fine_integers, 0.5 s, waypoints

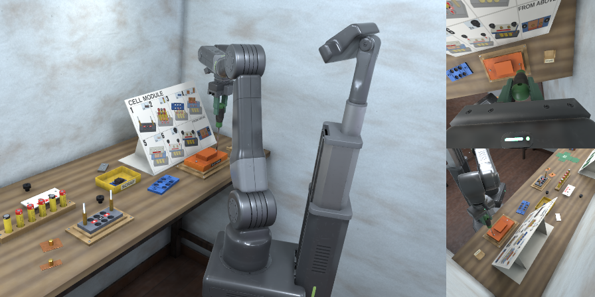R 258 -497 1036, 0 0 -100, -52 -85 0, 31. Base. Camera 15 1059 1587, 12 -90 -41, -98 -17 8
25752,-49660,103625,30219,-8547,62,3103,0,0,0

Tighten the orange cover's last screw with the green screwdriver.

26243,-49509,103663,30622,7071,28,2150,-4,-2,1
